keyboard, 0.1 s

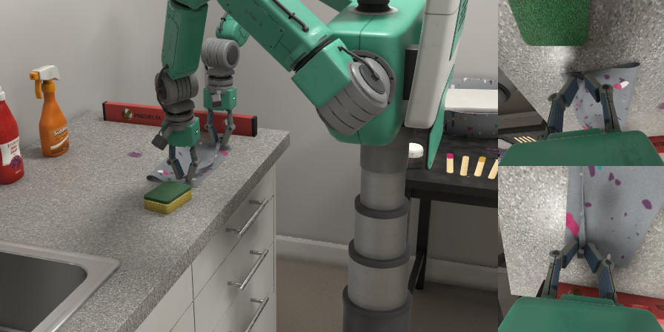R -85 693 1830, -3 99 -10, -96 0 29, 13. L -156 692 1611, 3 100 9, -96 0 29, 13. Base. Camera 1628, -1 39 92, 100 2 0

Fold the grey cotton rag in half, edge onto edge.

R> d3 r2 s1 z11 L> d3 r2 z11
